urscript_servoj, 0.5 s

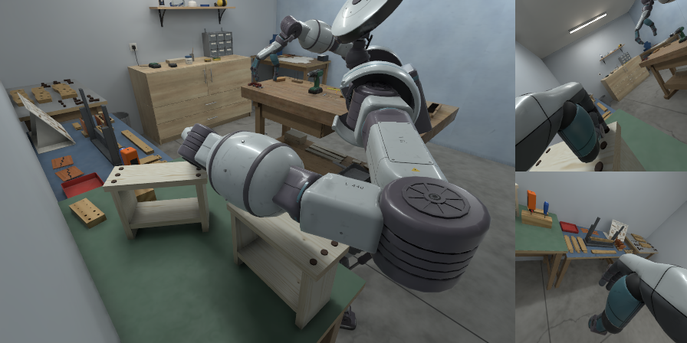R joints 134 84 -83 130 87 -75 33, 564 -338 337, 0 0 -100, 96 27 0, 70, tips 21 13 153, 30 103 155, 6 103 155. L joints 121 101 -96 126 129 -31 -46, 562 373 235, 33 -34 -88, -61 64 -47, 0, tips 29 -55 100, 25 -62 154, 8 -54 93. Torso joints 420. Base. Camera 138 998 646, 28 -80 -53, -94 -33 0
servoj([2.3420, 1.4674, -1.4415, 2.2763, 1.5146, -1.3080, 0.5762]) # right
rq_move(106) # right
set_thumb([0.021, 0.013, 0.153]) # right
set_index([0.030, 0.103, 0.155]) # right
set_middle([0.006, 0.103, 0.155]) # right
servoj([2.1187, 1.7638, -1.6704, 2.1923, 2.2444, -0.5387, -0.8058]) # left
rq_move(255) # left
set_thumb([0.029, -0.055, 0.100]) # left
set_index([0.025, -0.062, 0.154]) # left
set_middle([0.008, -0.054, 0.093]) # left
set_torso([0.420])
set_base([0.000, 0.000, 0.0000])

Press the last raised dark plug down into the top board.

servoj([2.3288, 1.4573, -1.4352, 2.2689, 1.5098, -1.3083, 0.5782]) # right
rq_move(105) # right
servoj([2.1485, 1.7525, -1.7637, 2.1766, 2.2606, -0.5081, -0.8679]) # left
set_thumb([0.029, -0.055, 0.099]) # left
set_index([0.026, -0.058, 0.153]) # left
set_middle([0.008, -0.054, 0.092]) # left
set_base([0.000, 0.000, -0.0003])
